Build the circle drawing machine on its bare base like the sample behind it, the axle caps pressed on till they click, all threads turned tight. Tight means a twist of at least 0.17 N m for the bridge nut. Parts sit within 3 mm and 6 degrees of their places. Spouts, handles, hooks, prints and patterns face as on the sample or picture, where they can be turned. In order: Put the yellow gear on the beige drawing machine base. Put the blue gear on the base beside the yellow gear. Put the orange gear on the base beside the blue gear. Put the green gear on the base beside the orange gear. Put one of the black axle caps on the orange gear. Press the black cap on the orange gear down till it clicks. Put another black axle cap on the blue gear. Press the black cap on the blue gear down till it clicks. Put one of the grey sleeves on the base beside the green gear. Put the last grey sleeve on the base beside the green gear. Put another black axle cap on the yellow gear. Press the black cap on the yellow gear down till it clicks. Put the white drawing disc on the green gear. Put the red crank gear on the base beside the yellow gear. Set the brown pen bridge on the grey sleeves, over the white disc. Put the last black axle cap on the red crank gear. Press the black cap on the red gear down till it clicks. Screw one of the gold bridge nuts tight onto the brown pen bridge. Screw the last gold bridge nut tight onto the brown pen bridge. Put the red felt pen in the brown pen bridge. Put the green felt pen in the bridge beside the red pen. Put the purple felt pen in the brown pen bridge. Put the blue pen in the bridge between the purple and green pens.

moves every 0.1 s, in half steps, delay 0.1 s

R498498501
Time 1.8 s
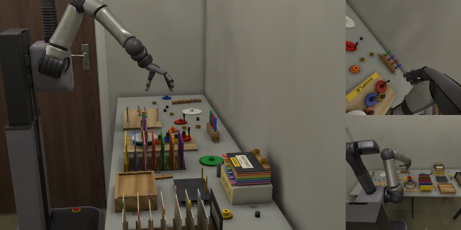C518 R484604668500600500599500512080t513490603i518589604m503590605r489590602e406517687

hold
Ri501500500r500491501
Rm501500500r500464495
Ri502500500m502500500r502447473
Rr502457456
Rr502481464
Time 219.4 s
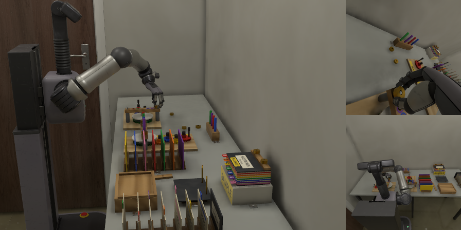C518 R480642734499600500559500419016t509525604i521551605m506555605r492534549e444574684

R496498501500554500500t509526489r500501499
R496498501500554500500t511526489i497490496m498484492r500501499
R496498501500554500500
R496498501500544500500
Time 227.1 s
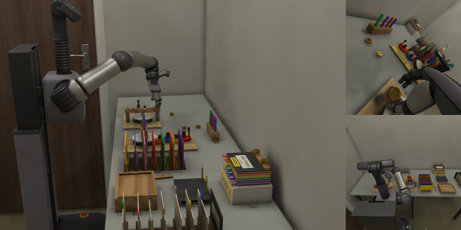C518 R480638733500600500518500402039t513513604i520565605m505565605r492534555e444579691

R557474475500438500500
R575494468500420500500
R583514466500410500500
R586526463500406500500
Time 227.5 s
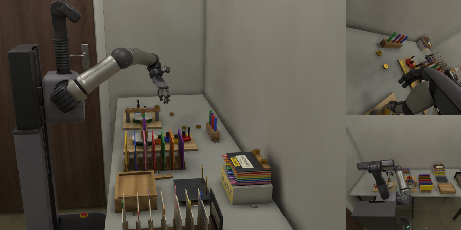C518 R489634729499600500550500413039t513513604i520565605m505565605r492534555e444575685

R588534462499406498500
R588538462499406498500
R588540462500406500500
R586540463500406500500
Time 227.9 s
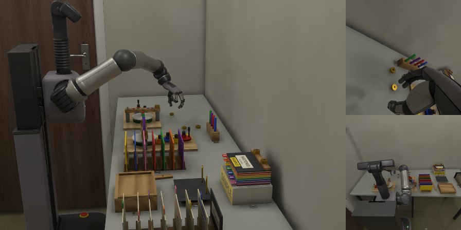C518 R503640723500600499586500449039t513513604i520565605m505565605r492534555e449575672

R586540461500406500500
R586542461501406497500
R585544462501408497500
R580546465502412499500
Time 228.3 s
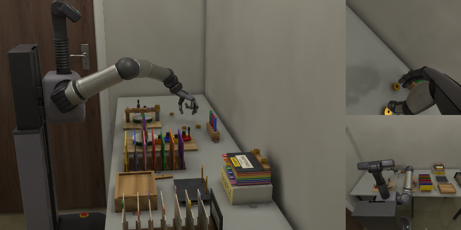C518 R517647717499600499600501499039t513513604i520565605m505565605r492534555e453581658

R562546474502432499500
R541544483501456497500
R521530491
R508516497499490498500
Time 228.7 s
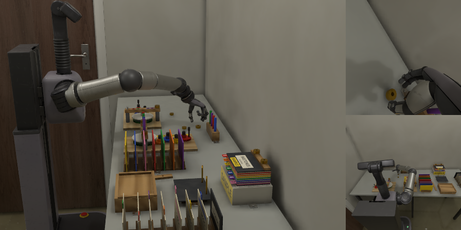C518 R527654713500600500594500535039t513513604i520565605m505565605r492534555e456591650

hold
R498500501
hold
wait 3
R497496502
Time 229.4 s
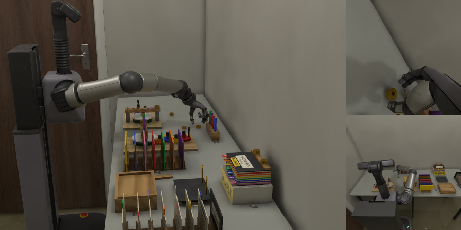C518 R528656713500600500593500537039t513513604i520565605m505565605r492534555e457593650

hold
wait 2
R498510501t500504500i500496500m500496500
R497520502t500505500i500495500m500495500
R497530502i500495500m500495500
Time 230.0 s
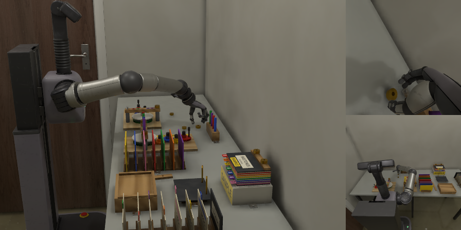C518 R528656713500600499593500537035t513515604i520563605m505563605r492534555e457593650

R497532502t500504500i500495500m500495500
R498524501503500501500t500504500i500495500m500495500
Ri500495500m500495500
Rt499504500i500495500m500495500
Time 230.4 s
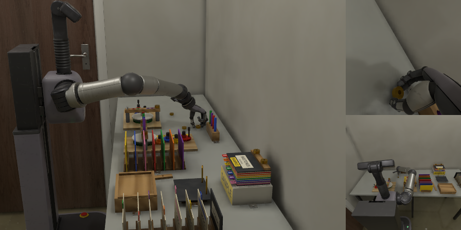C518 R528661713500600500593500537024t513520604i520557605m505557605r492534555e457595651

Rt499504500i500495500m500495500
Rt500499500i500495500m500501500
Rt500502500i499499500m500499500
R498490501t501507498i499498499m500497498r500500499
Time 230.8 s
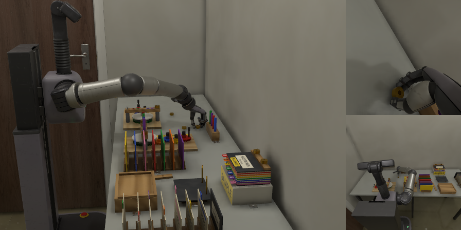C518 R528661713500600501593500537021t512520605i521552606m505554605r492534555e457596650

R498474501t501509498r500500497
R484452505499496498500t501507499m500497499
R461432509499488498500
R429424515500476500500i499497499r500500498
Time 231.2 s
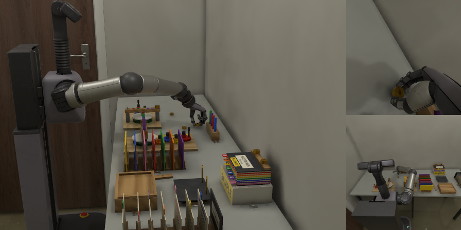C518 R527657713500600500592500538019t513522604i520553605m505554605r492534553e457594650

R399428520500464500500r500500498
R378436525500458500500r500500498
R367440527500454500500t500507498m500496499r500501498
R364442529498452501500t500508498i500496499
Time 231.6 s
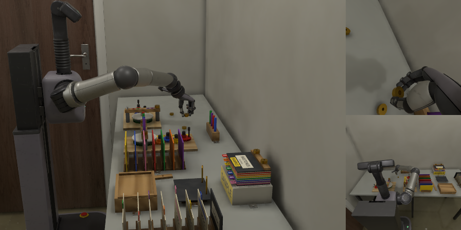C518 R511646716501600501584499554019t513522605i520553605m505554605r492534551e453586642

R361442528498450501500t501509498r500501498
R362446530498450501500m500495498
R361452528500450500500r500501498
R361462528500450500500
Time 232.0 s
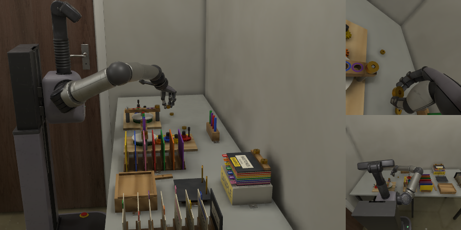C518 R490637721501600500566500575018t513522604i520553605m506554605r492535548e448581635

R361474528501450502500
R362484530499450503500
R362490530499452503500
R364494529498452501500
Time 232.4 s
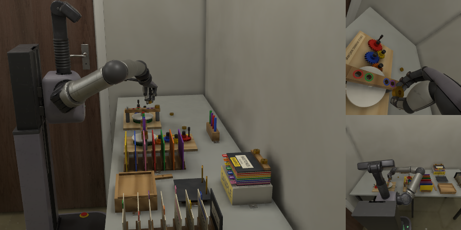C518 R468633725500600500544499590018t513522604i520553605m506554605r492536547e445579631

R365496528500452500500
R384504523500458500500
R415518517501470502500
R450524511501482502500
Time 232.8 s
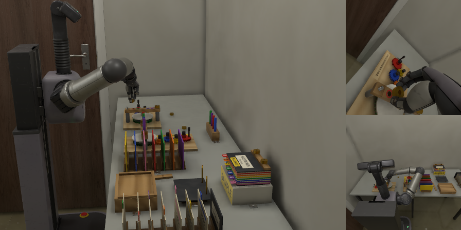C518 R448633729501600500520500598018t513522604i520553605m506554605r492536547e444577632

hold
hold
R497502502
hold
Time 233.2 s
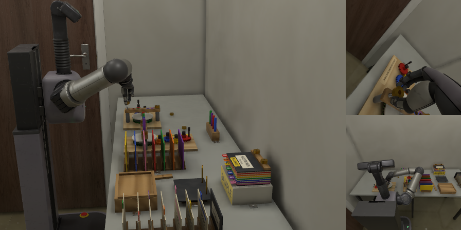C518 R443636730500600501514499599018t513522604i520553605m506554605r492536547e445578633

hold
hold
hold
R501500502
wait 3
R500508500
R500516500
R498526501
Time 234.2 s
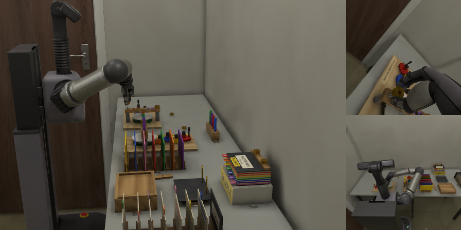C518 R443636730500600501514499599018t513522604i520553605m506554605r492536547e446578633

R499528503
R499522503
hold
hold
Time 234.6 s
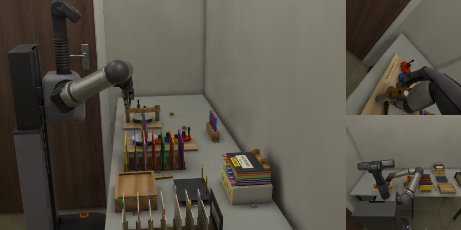C518 R444640730500600501514499599018t513522604i520553605m506554605r492536547e447579634

hold
R498502501497502499500t500511497i499495498m499495498
R498502501497504499500t500513496i499494498m499494498
R500502500497518499500t500514496
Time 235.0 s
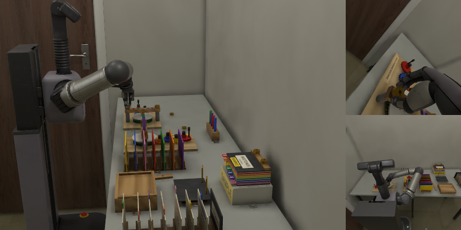C518 R443641730500600500515500599018t513523604i520553605m505553605r492536547e447579634

R501502502498536501500
R501502502498566501500
R501502502500592500500
R501500502500616500500
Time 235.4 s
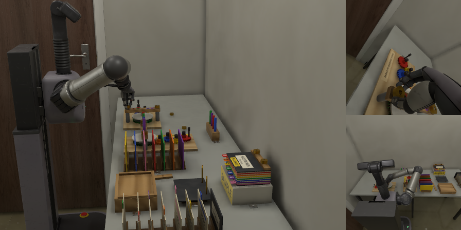C518 R443641730499600499536501593017t512523604i521553605m505554605r492536547e445575637

R501500502502632499500
R501500502502642499500
R500500500501646497500t503513496m500493497
R500500500501648497500
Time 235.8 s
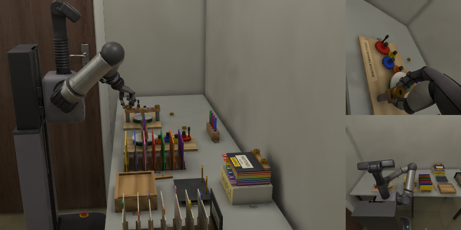C518 R444641730498600500588502547017t511523604i521552605m505554605r492536547e441564650

R500500500499648498500
R498500501499648498500
R498500501499646498500
R498500501499646498500
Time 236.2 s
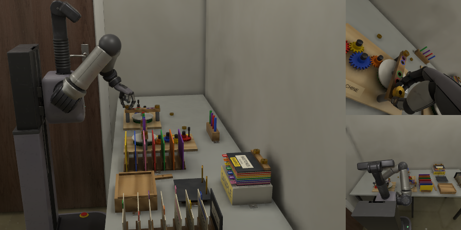C518 R444641730499600501595502468017t512523604i520552605m505553605r492536547e436560671

R498500501499646498500
R498500501497618499500
R497500502498574501500
R498500501500534500500
